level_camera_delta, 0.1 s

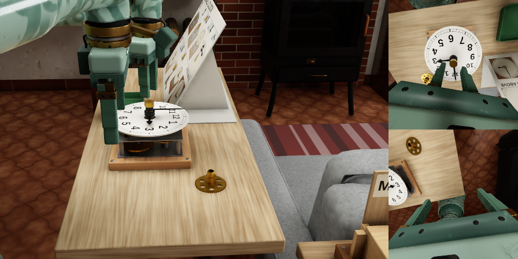R -121 303 629, 0 100 0, 7 0 -100, 110. L -96 366 915, 0 100 1, 27 -1 96, 36. Base. Camera 1304, 1 46 89, 100 -1 0

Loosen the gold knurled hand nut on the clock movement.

R500500500 L499504501500537500500 B500500500
